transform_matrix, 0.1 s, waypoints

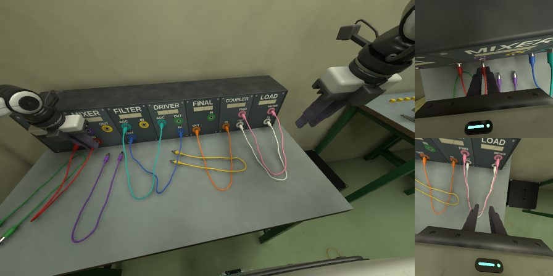R 428 -344 216, 29 0 -96, 0 -100 0, 30. L 584 403 52, 29 1 -96, 4 -100 1, 13. Base. Head -8 45. Camera 151 -11 471, 70 -9 -71, -13 -99 0
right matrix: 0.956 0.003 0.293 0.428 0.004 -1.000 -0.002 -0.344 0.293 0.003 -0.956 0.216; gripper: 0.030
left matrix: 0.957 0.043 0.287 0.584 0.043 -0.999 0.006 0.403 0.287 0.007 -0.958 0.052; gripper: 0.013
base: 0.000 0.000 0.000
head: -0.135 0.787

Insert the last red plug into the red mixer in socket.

right matrix: 0.956 0.008 0.292 0.428 0.007 -1.000 0.004 -0.344 0.292 -0.001 -0.956 0.216
left matrix: 0.954 0.040 0.297 0.593 0.037 -0.999 0.015 0.403 0.297 -0.003 -0.955 0.053; gripper: 0.000
